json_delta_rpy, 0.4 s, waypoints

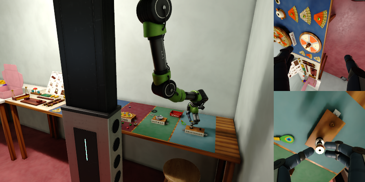R 472 -416 875, -1 -1 -100, -81 -58 1, 23, tips 0 -21 130, 12 19 130, -12 19 130. L 282 427 1048, 33 34 -88, -94 6 -33, 126, tips 0 75 145, 12 -74 147, -12 -74 147. Base. Camera -689 -454 1441, 89 36 -29, 38 -93 0

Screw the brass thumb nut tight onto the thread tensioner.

{"right": {"position": {"x": 0.1, "y": 0.0, "z": -0.2}, "rotation": {"roll": 0.1, "pitch": -0.2, "yaw": 58.6}, "grip": 0.19, "thumb": {"thumb_x": 0.0, "thumb_y": -0.1, "thumb_z": -0.1}, "index": {"index_x": 0.0, "index_y": 0.1, "index_z": -0.1}, "middle": {"middle_x": 0.0, "middle_y": 0.1, "middle_z": -0.1}}, "left": {"position": {"x": 0.3, "y": -0.1, "z": -0.1}}, "base": {"forward": 0.0, "left": -0.1, "turn_left": 0.0}}
